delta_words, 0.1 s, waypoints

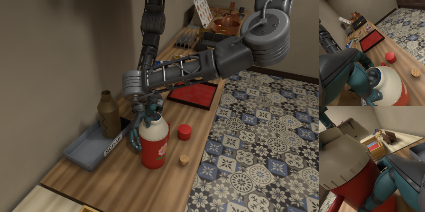R -24 695 629, 63 48 -61, -70 -1 -72, 96, tips 15 -14 122, 21 103 125, 4 100 126, -12 96 123. L -8 552 617, -1 100 -1, -39 -1 -92, 70, tips 15 -4 125, 24 -89 126, 6 -89 126, -10 -41 66. Base. Camera 802, 2 63 78, 100 -3 0

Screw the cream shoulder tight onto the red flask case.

R left 1 away 1 tipaway 0 close 10t497547501i500468504m501479499r500495500 L down 1 away 1 ccw 40 open 1t500501500m500500500r500501500 B500500500
